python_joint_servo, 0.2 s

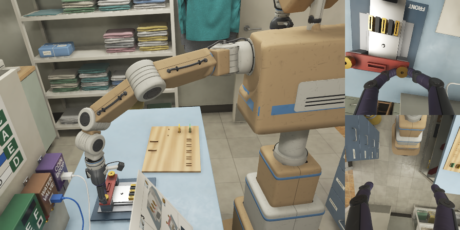R joints 133 -2 -100 84 -84 43 84, 343 -50 393, 0 0 -100, 0 100 0, 126, tips 0 -74 146, 0 74 147. L joints 80 121 -134 60 -43 29 47, -125 732 77, 0 0 -100, -99 -12 0, 18, tips 0 17 145, 0 -18 146. Torso joints 572. Base. Camera -816 526 780, 86 -6 -50, -10 -99 -5
right.servo_j([2.314, -0.032, -1.741, 1.466, -1.465, 0.751, 1.474])
right.gripper.move(0.126)
right.move_thumb(0.000, -0.074, 0.146)
right.move_index(0.000, 0.074, 0.147)
left.servo_j([1.392, 2.110, -2.341, 1.041, -0.742, 0.508, 0.812])
left.gripper.move(0.018)
left.move_thumb(0.000, 0.017, 0.145)
left.move_index(0.000, -0.018, 0.146)
torso.move(0.572)
base.move(0.000, 0.000, 0.000)

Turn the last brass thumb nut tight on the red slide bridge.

right.servo_j([2.313, -0.030, -1.740, 1.468, -1.465, 0.750, 1.475])
left.servo_j([1.287, 2.087, -2.390, 1.100, -0.581, 0.549, 0.474])
left.gripper.move(0.004)
left.move_thumb(0.000, -0.007, 0.133)
left.move_index(0.000, 0.021, 0.123)
